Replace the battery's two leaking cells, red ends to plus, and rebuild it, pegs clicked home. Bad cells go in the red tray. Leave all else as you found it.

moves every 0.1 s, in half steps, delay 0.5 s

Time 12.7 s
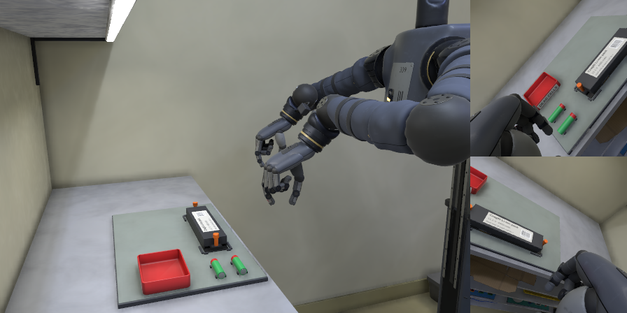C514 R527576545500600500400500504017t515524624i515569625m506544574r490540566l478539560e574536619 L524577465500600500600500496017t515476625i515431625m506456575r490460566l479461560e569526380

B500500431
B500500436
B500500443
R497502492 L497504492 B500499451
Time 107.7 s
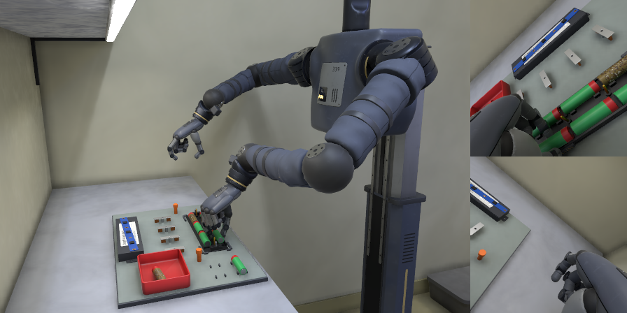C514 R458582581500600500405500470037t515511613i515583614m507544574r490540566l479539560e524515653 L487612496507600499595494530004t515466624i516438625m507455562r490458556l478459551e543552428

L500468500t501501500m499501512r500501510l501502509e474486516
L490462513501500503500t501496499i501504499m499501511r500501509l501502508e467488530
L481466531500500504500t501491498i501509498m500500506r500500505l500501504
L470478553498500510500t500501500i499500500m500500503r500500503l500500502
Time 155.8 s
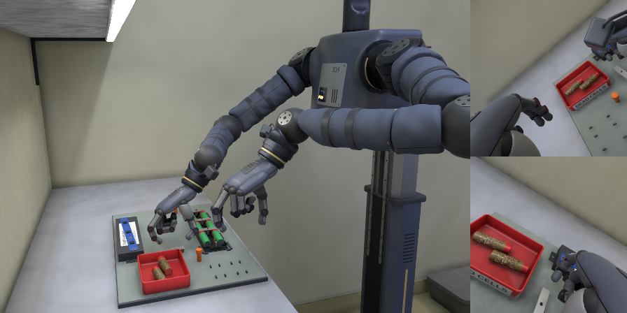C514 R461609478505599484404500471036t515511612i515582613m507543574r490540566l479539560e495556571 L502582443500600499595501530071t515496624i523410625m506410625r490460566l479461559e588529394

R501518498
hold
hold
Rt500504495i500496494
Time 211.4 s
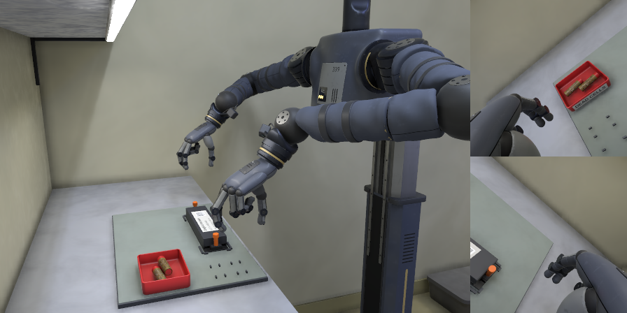C514 R470582566499600499406499465070t514504624i524589625m507589625r491540566l479539559e518523648 L502582443500600500595500530070t515496624i524411626m507411625r490460566l479461560e586521392

hold
R500502496500502500500
hold
hold
R502502494
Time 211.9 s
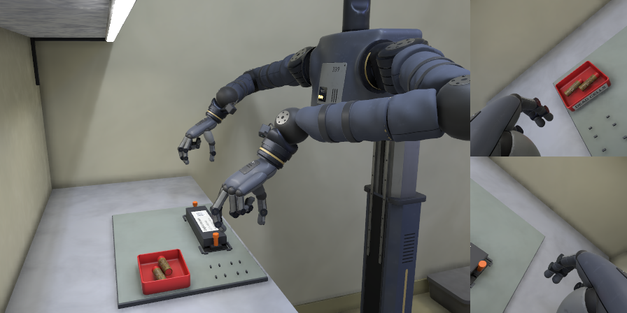C514 R470580570500600500405500470070t514504624i524589625m507589625r491540566l479539559e520520651 L502582443500600500595500530070t515496624i524411626m507411625r490460566l479461560e586521392

hold
hold
R501502496
hold
hold
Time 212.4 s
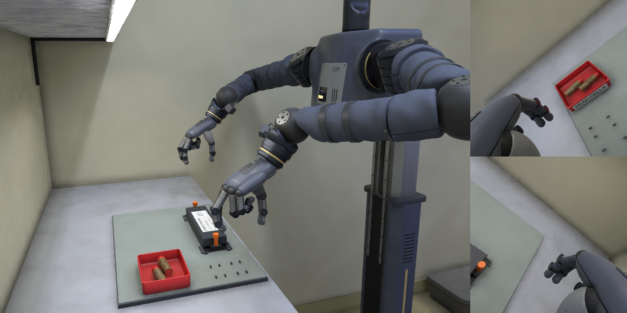C514 R470580570500600500404500471070t514504624i524589625m507589625r491540566l479539559e520520650 L502582443500600500595500530070t515496624i524411626m507411625r490460566l479461560e586521392

hold
hold
hold
hold
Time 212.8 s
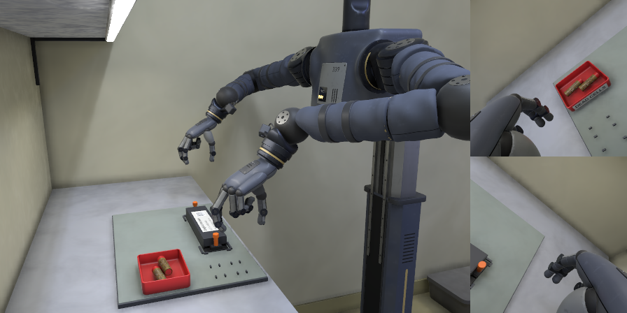C514 R470580570500600500404500471070t514504624i524589625m507589625r491540566l479539559e520520650 L502582443500600500595500530070t515496624i524411626m507411625r490460566l479461560e586521392

hold
hold
hold
hold
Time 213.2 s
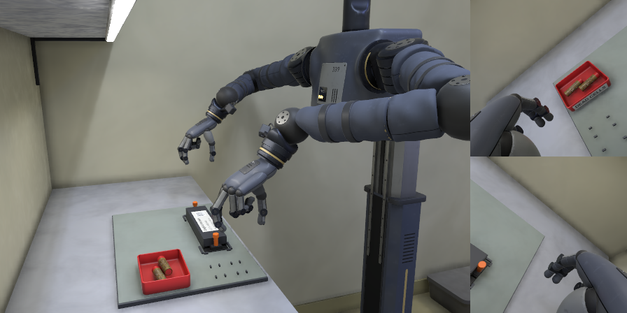C514 R470580570500600500404500471070t514504624i524589625m507589625r491540566l479539559e520520650 L502582443500600500595500530070t515496624i524411626m507411625r490460566l479461560e586521392

done
